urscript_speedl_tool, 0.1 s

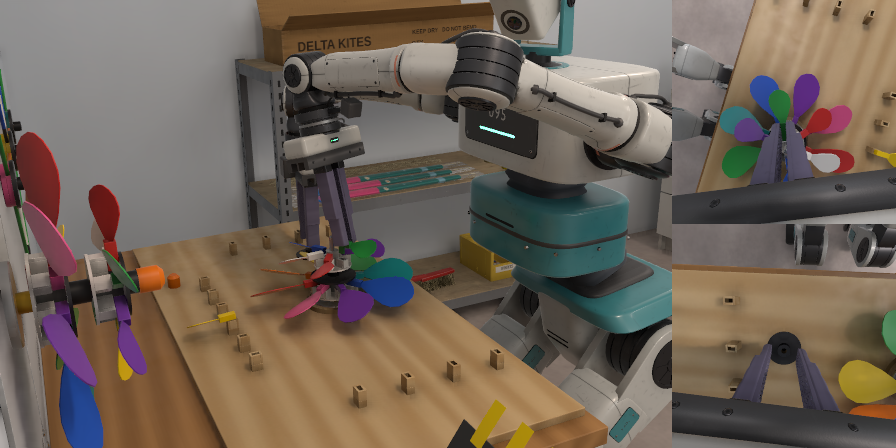R -70 482 1336, 0 100 0, 29 0 -96, 36. L -4 401 1100, 17 97 -18, -66 -2 -75, 8. Base. Camera 533, -1 33 95, 100 4 0

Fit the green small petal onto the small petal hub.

speedl(in_tool([0.000, 0.000, 0.000, 0.00, 0.00, 0.00]), a=5) # right
rq_move(183) # right
speedl(in_tool([0.000, 0.000, 0.000, 0.00, 0.00, 0.00]), a=5) # left
rq_move(240) # left
set_base([0.000, 0.000, 0.00])
